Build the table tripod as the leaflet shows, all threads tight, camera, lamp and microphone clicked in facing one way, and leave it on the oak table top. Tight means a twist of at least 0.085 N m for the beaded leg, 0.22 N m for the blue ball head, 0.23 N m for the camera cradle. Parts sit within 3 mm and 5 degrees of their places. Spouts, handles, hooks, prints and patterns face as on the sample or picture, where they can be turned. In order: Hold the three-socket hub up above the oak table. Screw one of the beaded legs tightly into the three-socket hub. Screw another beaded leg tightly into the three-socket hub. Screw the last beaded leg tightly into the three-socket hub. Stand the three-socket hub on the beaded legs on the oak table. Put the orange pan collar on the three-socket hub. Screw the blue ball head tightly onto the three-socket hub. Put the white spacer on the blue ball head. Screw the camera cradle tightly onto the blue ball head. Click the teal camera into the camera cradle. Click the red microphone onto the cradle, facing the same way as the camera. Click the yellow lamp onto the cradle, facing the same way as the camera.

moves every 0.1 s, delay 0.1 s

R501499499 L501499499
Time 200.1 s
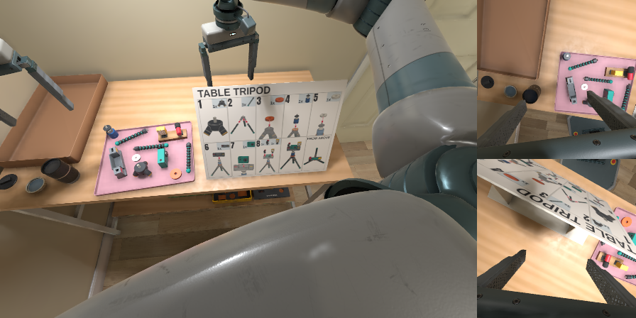C561 R497602381500600500408500461128e581544367 L371595342500600500592500539128e348539261

R501497499 L501497499
R501493499e498495500 L501493499e501495503
R501486499e498488500 L501486499e501487502
R501478499e498480501 L501478499e501480503
R501471498e498474501 L501471499e501474503
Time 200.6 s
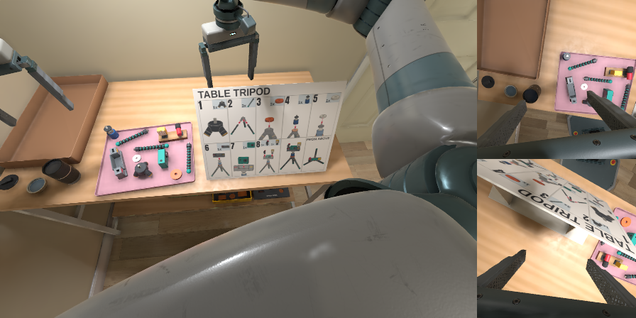C561 R497602381500600500408500461128e581544367 L371595342500600500592500539128e348538261

R501464499e497469501 L500464499e502469504
R500465499e497469501 L501465499e502469504
R500468499e497471501 L501467499e501471503
R500470499e498472501 L501470499e501472503
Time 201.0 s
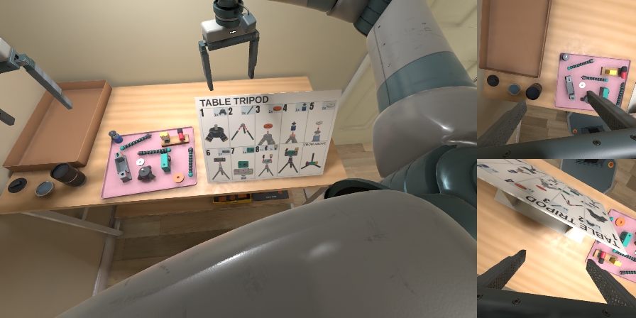C561 R497601381500600500408500461128e581542367 L371593342500600500592500539128e348537261

R501469499e498471500 L501468499e501471503
R501469499e498470500 L501469499e501470503
R501468499e498469500 L501467499e501469503
R501467499e498469500 L501467499e501469503
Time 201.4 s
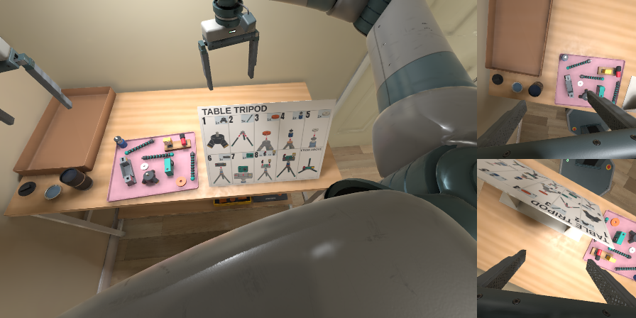C561 R497601381500600500408500461128e581542367 L371593342500600500592500539128e348537261

R501467499e498469501 L500467499e501469503
R501468499e498470501 L500468499e501470503
R501468499e498470501 L501468499e501470503
R500469499e498470501 L501469499e501470503
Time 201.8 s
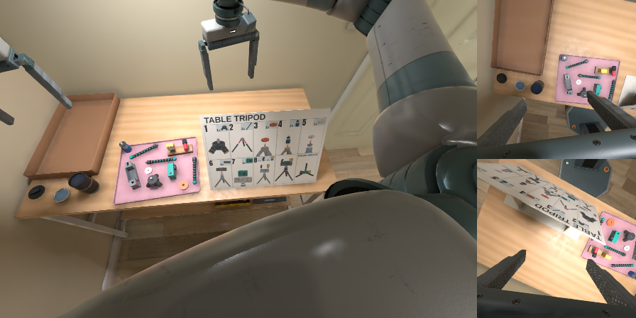C561 R497601381500600500408500461128e581542367 L371593342500600500592500539128e348537261

R500472499e498472501 L501472499e501471503
R501478499e498477501 L501478499e501476502
Re498487501 L501486498
R501493499
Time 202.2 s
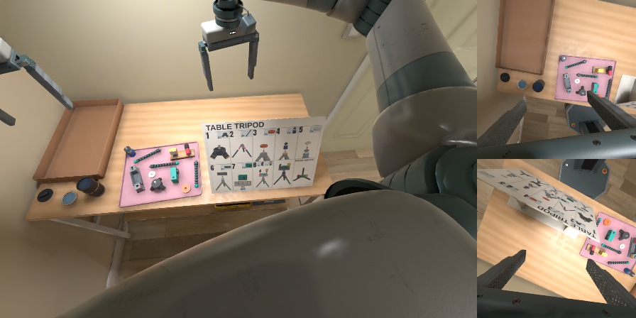C560 R497602381500600500408500461128e581544367 L371595342500600500592500539128e348539261

hold
hold
hold
L501498499
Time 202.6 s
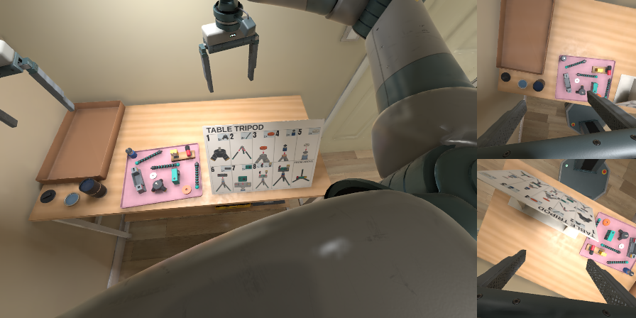C561 R497603381500600500408500461128e581545367 L371596342500600500592500539128e348539260

hold
hold
B504501499
B513503498
R500500500 B524505497
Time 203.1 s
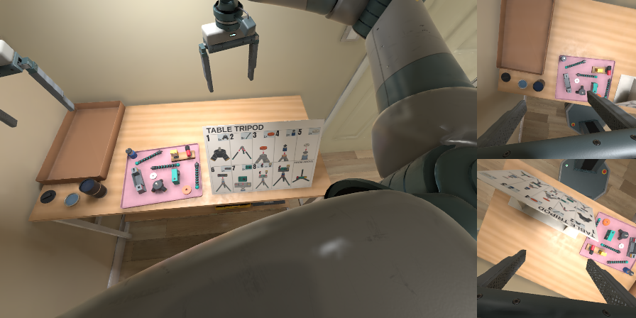C560 R497602382500600500408500461128e580545369 L371595342500600500592500539128e347539262

B534507496
B541508495
B544509494
B541509495
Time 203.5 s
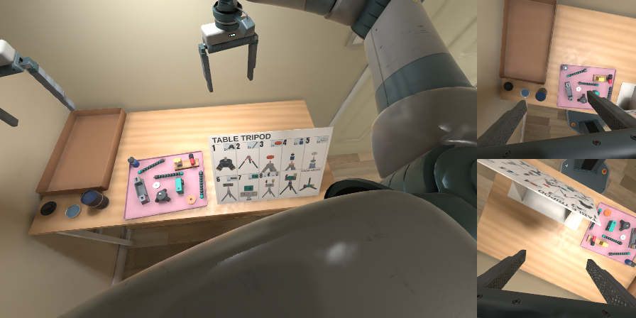C561 R497603382500600500408500461128e581545367 L371596343500600500592500539128e348539261

B535508495
B526506496
B515503498
hold
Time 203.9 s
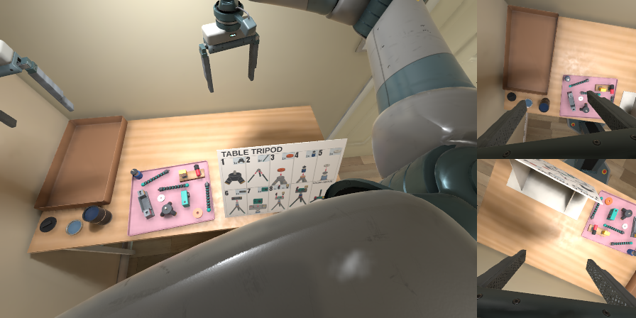C561 R498603380500600500408500461128e582545366 L372596341500600500592500539128e349539258

hold
hold
hold
hold
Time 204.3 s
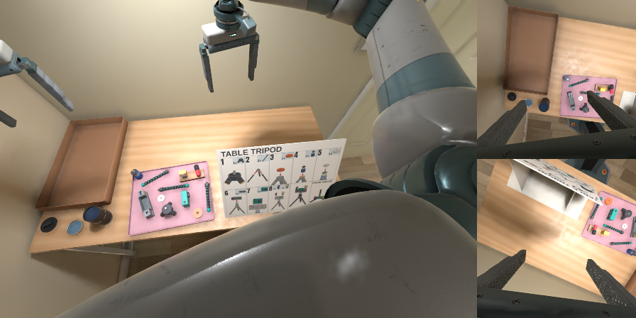C560 R497602381500600500408500461128e580545368 L371595342500600500592500539128e347539261

hold
hold
hold
hold
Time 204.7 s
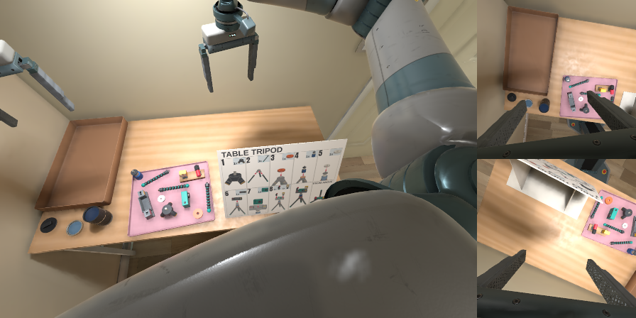C561 R497603381500600500408500461128e581545367 L371596342500600500592500539128e348539260

hold
hold
hold
R497503495500499500460 L501504497500505500460
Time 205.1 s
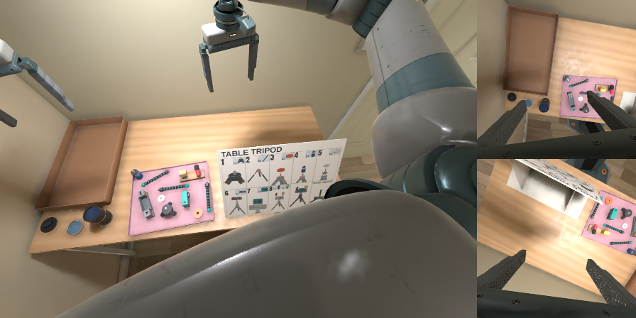C560 R497603381500600500408500461128e581545367 L371595342500600500592500539128e348539260

R493508490500498500460 L502509494500513500460
R485518479500495500460 L502520488500526500460
R477527470500493500469 L503531483500539500460
R469536461500490500500 L503542478500551500460
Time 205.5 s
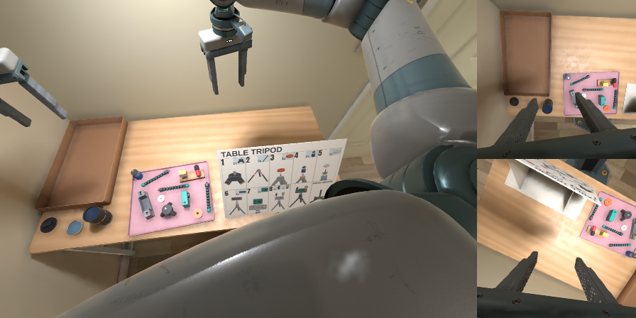C561 R493607377500600500410500457057e578548368 L372600339500600500598500518049e347542258

R464542455500489500500 L504549475500559500482e493524482
R461544452500488500500 L504552474500564500500e493523480
R461545451500488501500 L505553473500566500500e494521481
R461545450500488501500 L506553473500567500500
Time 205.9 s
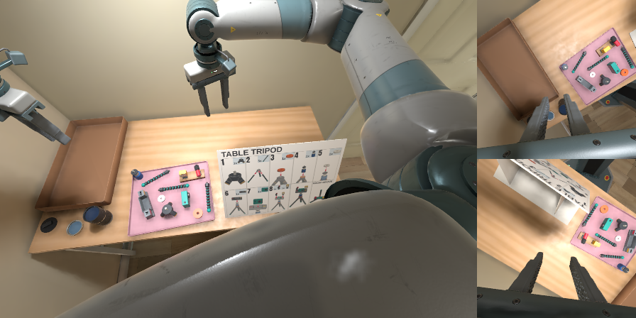C561 R482621363501600500416501446057e566556369 L373617332500600500589500454031e344549252

R462545451500488501500 L506554472500567500500
R461546451500488500500 L506554473500567499500
R461546451500488500500 L505554472500567499500
R461546451500488501500 L505554473500568500500e498518485
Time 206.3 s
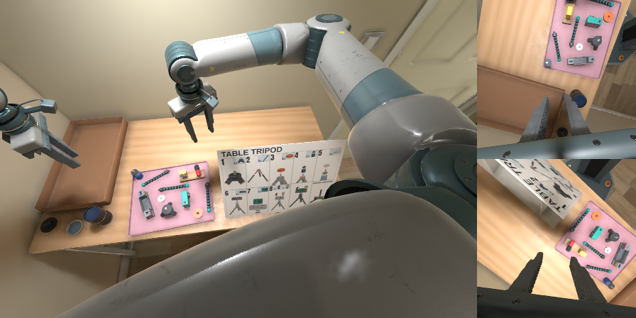C560 R469636348501600500423501436057e551565368 L374634324500600500535500406031e343557245

R461545451500488501500 L505554473501568500500
R462545451500488501500 L506553473501568500500
R462545452500488501500 L506552473500566500500
R462545451500488501500 L505550474500563500500
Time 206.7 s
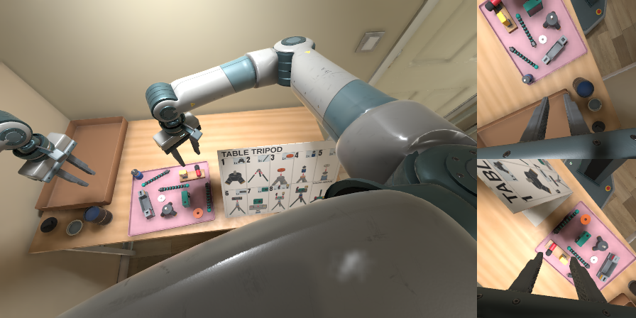C560 R456650333500600500432500426057e535576364 L375651316500600500464500407031e342562240

R461546452500488500500 L505546477500557500500
R461545452500488501500 L505536482500545500500
R461545452500488501500 L504525487500532500500
R463545452500488501500 L503513492500519500500
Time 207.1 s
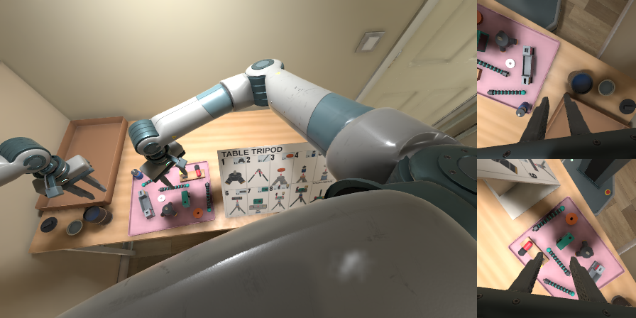C560 R444665318501600500443500418057e519585356 L376664310500600500421500439031e343566238

R464544454500488501500
R469540460500490501500
R475534468500492501500
R484524480500495501500
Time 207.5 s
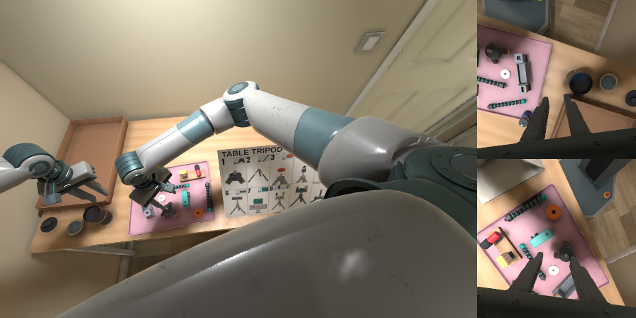C560 R433678305501600500453500412057e506593345 L377666309500600500416500446031e343567238

R492516489
R498508495
hold
hold
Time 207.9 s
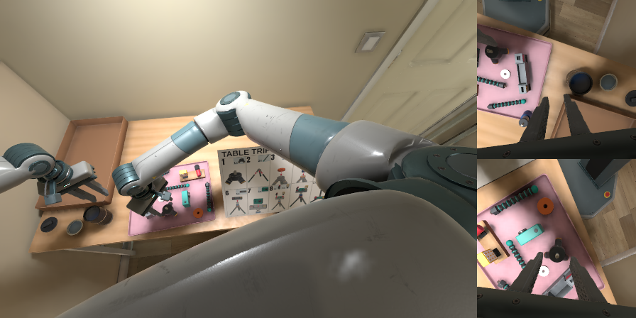C560 R431683303500600500455500411057e503596342 L377666309500600500416500446031e343567238

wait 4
R502498500 L502498499
hold
R502498499
L502498499
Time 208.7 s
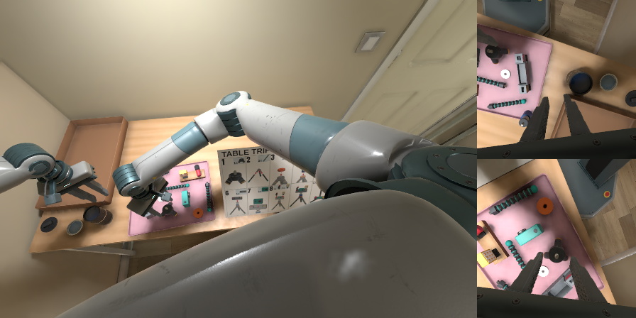C560 R431682303500600500455500411057e504596342 L377666309500600500416500446031e343567237

hold
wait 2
R501505499
R501512499500499500500
R502520499
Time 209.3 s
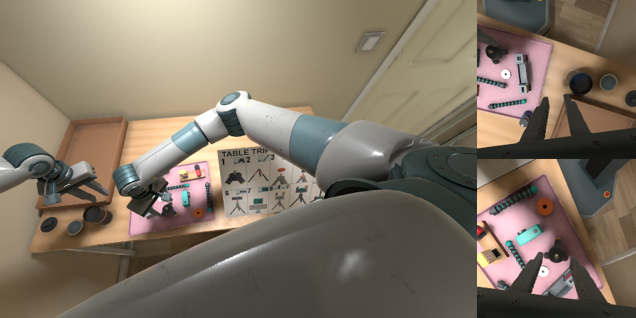C560 R431683302500600500455500411057e504596342 L377666309500600500416500446031e343567237

R502525500
R501522500
R501515499
R501507499
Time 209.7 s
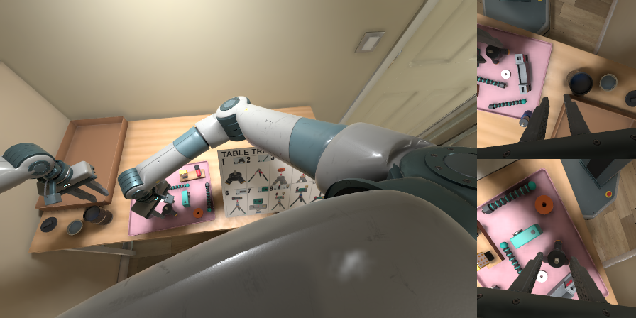C560 R431690302500600500455500410057e504599340 L377666309500600500416500446031e343567237

hold
hold
hold
R501500500500500500474
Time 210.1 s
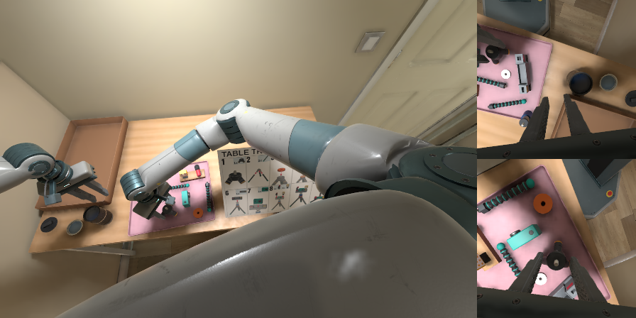C560 R431692302500600500455500410057e504600339 L377666309500600500416500446031e343567237

hold
hold
hold
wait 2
R501493500 L501499500500500500534
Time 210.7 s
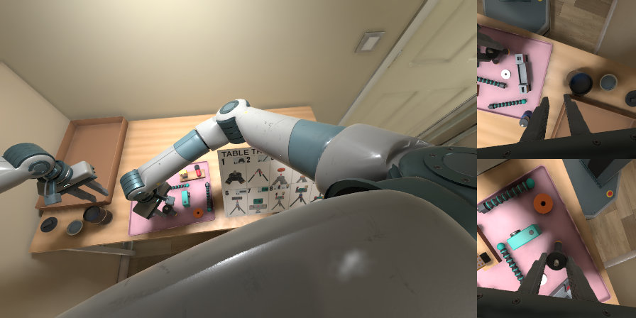C560 R431692302500600500455500410040e503600339 L377666309500600500416500446031e343567237

R502486500 Le500497503
R503471501500501501500
R505459504500501502500e506483516
R510449510500503504500e517479524
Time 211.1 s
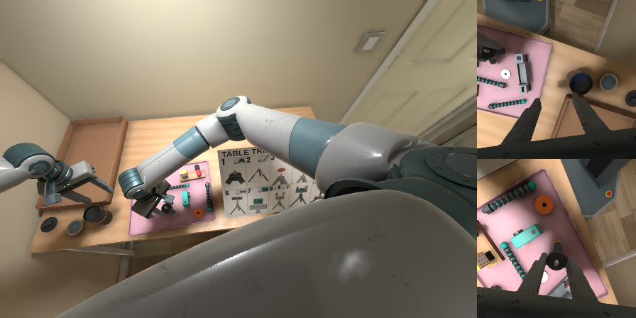C560 R431685303499600500455500411040e504597342 L377666309500600500416500446065e343566238

R516446518500504507500 L503499499
R524447528499506510500 L507500500
R529449535499508513500 L514502501501502500500
R533451539498509515500 L528505503500503500500
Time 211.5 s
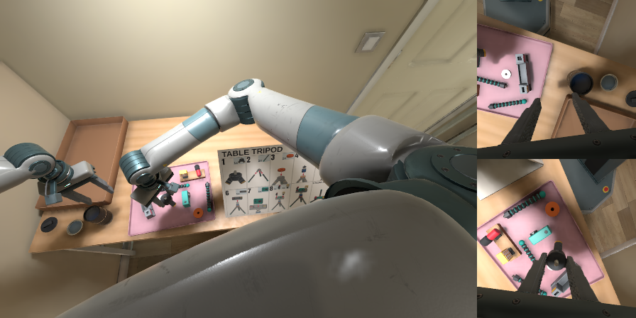C560 R437669310490599500450495413040e517590353 L378666309500600500416500446065e343566239

R534452541498510516500 L541507505500505500500
R535453541497510516500 L554510507500507500500
R535452542497510516500 L562513508500508500500
R535453542497510516500 L567514508500508500500
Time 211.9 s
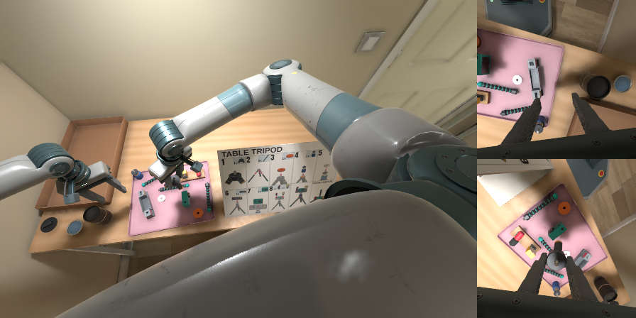C560 R447654323473596499443483420040e541584362 L392669311500600500413500451065e346571246

R535452542496509516500 L569515508500508500500
R535452542496509516500 L570514509501509500500e526523547
R535451542496509516500 L571515509501509500500e530523549
R535452541495509516500 L570515509501509500500
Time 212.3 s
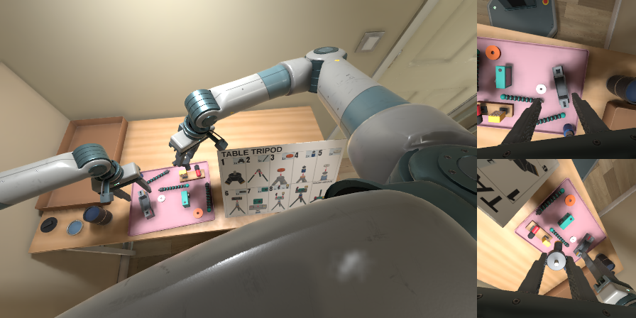C560 R458639336456590499439470427040e567577365 L413674313500600500408500460065e353578260

R535452541495509516500 L570515509500509500500
R535452541494509516500 L570515508500509500500
R535451542494508517500 L570515508500509500500
R535451542494508517500 L570514508500508500500
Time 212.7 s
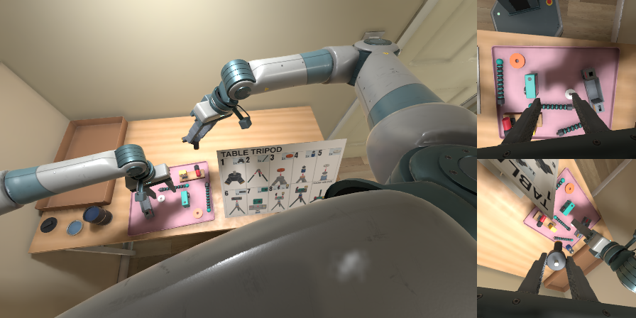C561 R468625349441581499439455435040e592571360 L435679316500600500405500469065e365586275

R535450542494508517500 L569514508500508500500
R535450542493508516500 L565515508501508500500
R534450541493507516500 L558516507501507499500
R532453539493506515500 L546516505501506499500
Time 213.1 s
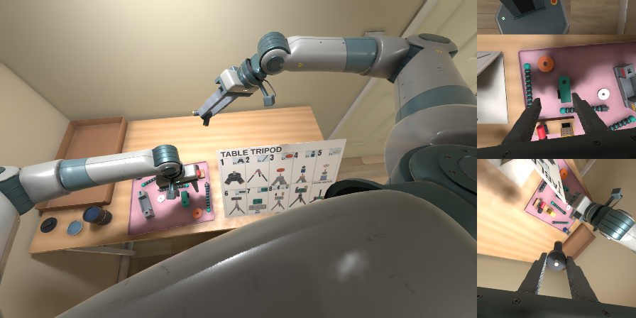C561 R479609363428569499443440444040e612565352 L455684319500600500403499477065e380594287

R528457535494506514500 L533515503
R522466526495504511500 L519512502
R514475518497503508500 L509509500
R508485510
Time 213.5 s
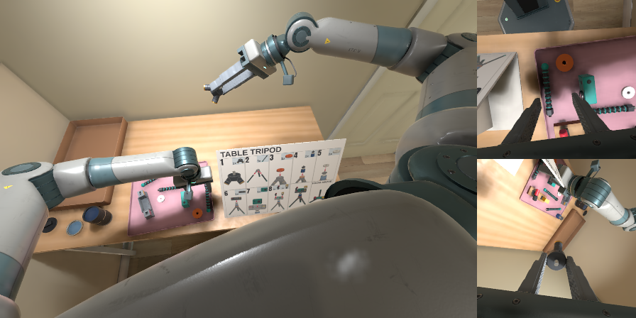C561 R487598373419559499449429450040e622562345 L464689320500600500402500480065e387598290

R503493503499501502500
R501497500 L500500499
hold
hold
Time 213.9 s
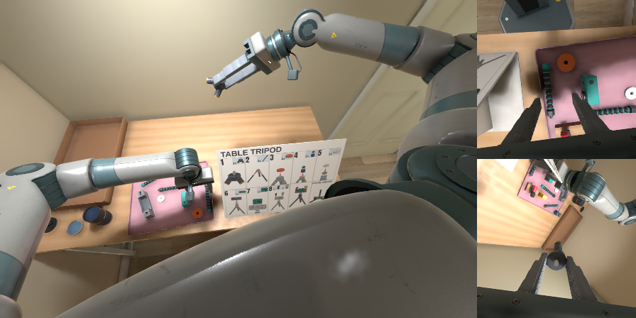C561 R488596374418557499450428452040e623561344 L464689320500600500402500480065e388598290

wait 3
R498499498 L499499499
R497500497 L498499498
hold
hold
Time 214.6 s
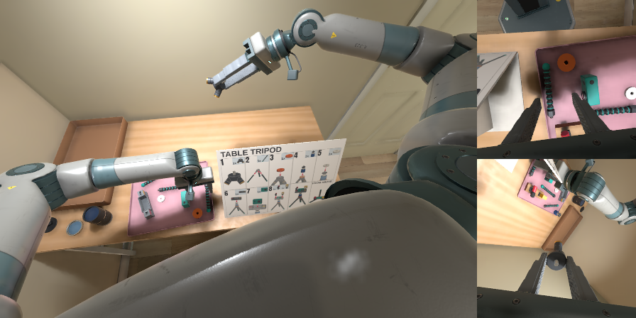C561 R488597374418558499450428452040e623562345 L464689320500600500402500480065e388598290

L499499499
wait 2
L499503499
R499498498 L499508499
L500514499
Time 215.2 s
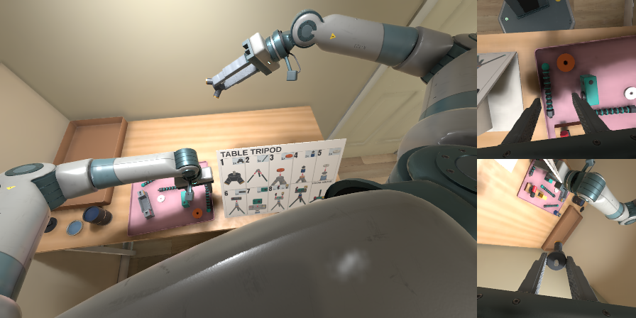C561 R488597374418558499450428452040e623562345 L464690320500600500402500480065e388599290

L500517499
L500515499
L500511498500500500500
hold
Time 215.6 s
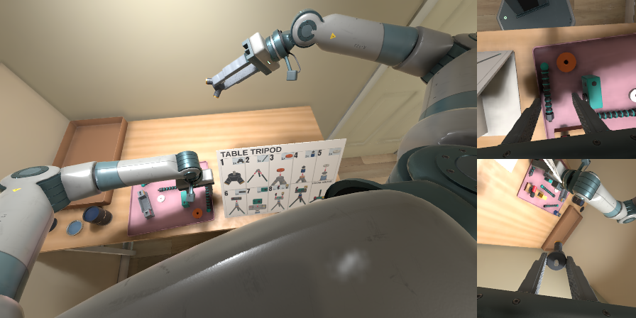C561 R488597374418558499450428452040e623562345 L464695320500600500402500480065e389601289

hold
hold
hold
L500500499500500500460
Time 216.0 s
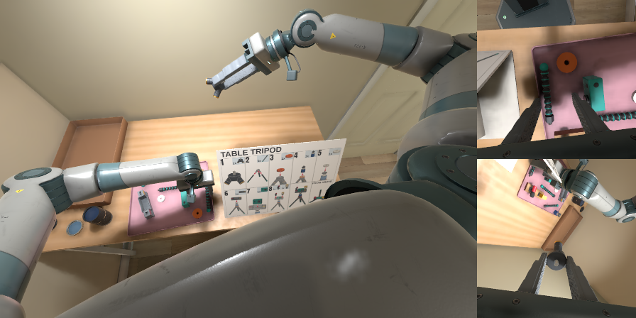C561 R488597374418558499450428452040e623562345 L464696320500600500402500480065e389602289

L500500499500500500460
L499499499500500500475
L499499499
hold
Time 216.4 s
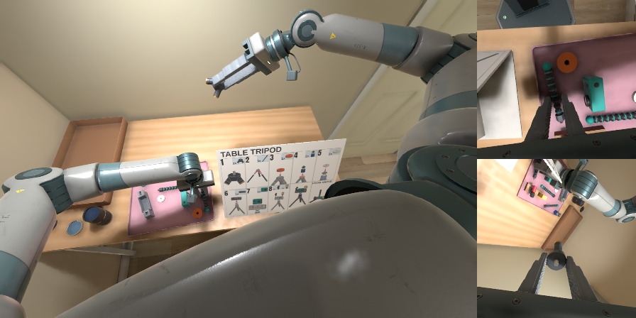C561 R488597374418558499450428452040e623562345 L464696320500600500402500480022e389602289

hold
L500500498500497500504
L501502498500494500500
L502505497500492500500
L502507498500492500500
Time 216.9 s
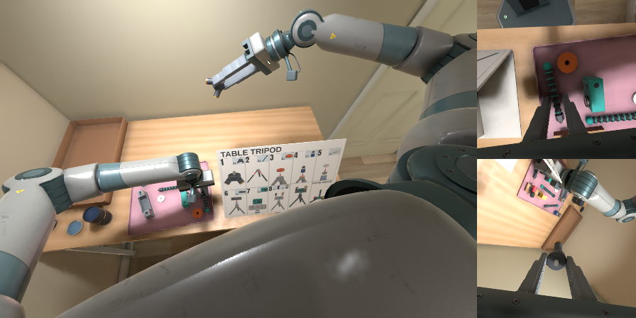C561 R488597374418558499450428452040e623562345 L464696320500600500403500477026e390603288

L501507498
L501506499
L500503499
hold
